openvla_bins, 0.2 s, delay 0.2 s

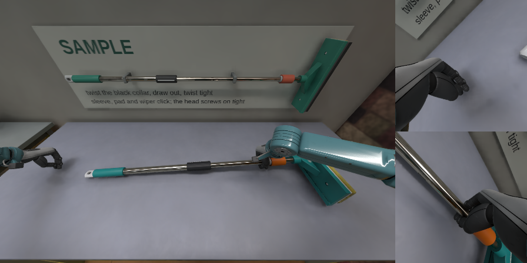R 275 151 552, 21 87 44, 2 -46 89, 0, tips 15 52 118, 22 55 124, 4 47 121. L -620 158 582, 4 79 61, -3 61 -79, 0, tips 13 -57 117, 21 -48 122, 3 -50 122. Base. Head 0 41. Camera 532, 0 -75 -66

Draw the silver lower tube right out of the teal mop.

117 131 128 128 128 128 0 128 129 127 128 128 128 128 127 127 151 115 116 128 128 128 89 126 149 133 130 112 132 127 118 130 128 128 128 128 128
